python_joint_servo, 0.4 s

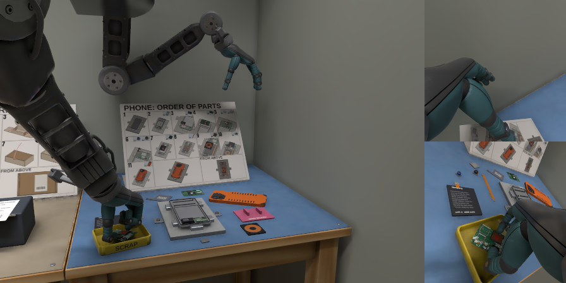R joints -44 38 -51 103 -62 -22 60, -7 -97 13, 0 0 -100, 67 74 0, 18, tips 17 24 107, 17 70 107, 7 45 63, -11 43 56. L joints -11 19 -8 139 6 -89 20, 402 220 328, 0 0 -100, -100 0 0, 96, tips 15 12 123, 21 -106 124, 4 -106 125, -13 -107 122. Torso joints 590. Base. Camera -23 -805 368, 30 93 -20, 95 -30 1
right.servo_j([-0.761, 0.664, -0.898, 1.793, -1.080, -0.376, 1.050])
right.gripper.move(0.018)
right.move_thumb(0.017, 0.024, 0.107)
right.move_index(0.017, 0.070, 0.107)
right.move_middle(0.007, 0.045, 0.063)
right.move_ring(-0.011, 0.043, 0.056)
left.servo_j([-0.198, 0.332, -0.143, 2.433, 0.108, -1.547, 0.342])
left.gripper.move(0.096)
left.move_thumb(0.015, 0.012, 0.123)
left.move_index(0.021, -0.106, 0.124)
left.move_middle(0.004, -0.106, 0.125)
left.move_ring(-0.013, -0.107, 0.122)
torso.move(0.590)
base.move(0.000, 0.000, 0.000)

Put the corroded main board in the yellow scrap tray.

right.servo_j([-0.747, 0.640, -0.890, 1.746, -1.104, -0.346, 1.067])
right.gripper.move(0.003)
right.move_thumb(0.018, 0.038, 0.101)
right.move_index(0.019, 0.057, 0.102)
